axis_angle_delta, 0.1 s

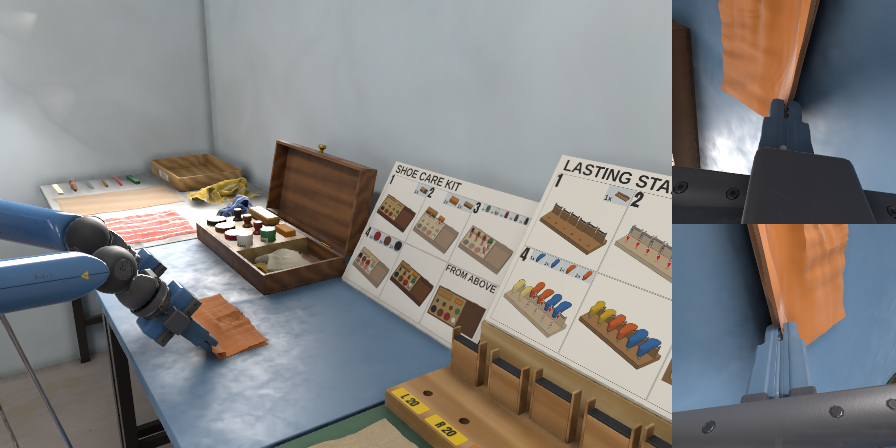R 405 -165 25, 64 0 -77, 77 1 64, 2. L 403 24 25, 64 0 -77, -77 0 -64, 2. Base. Camera 105 -1068 548, 51 80 -31, 84 -54 0

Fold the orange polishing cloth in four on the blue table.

right position: 0.0 0.0 0.0; gripper: 1.5
left position: 0.0 0.0 0.1; rotation: 0.02 -1.00 0.08 0.2; gripper: 1.5
base: 0.0 0.0 0.0
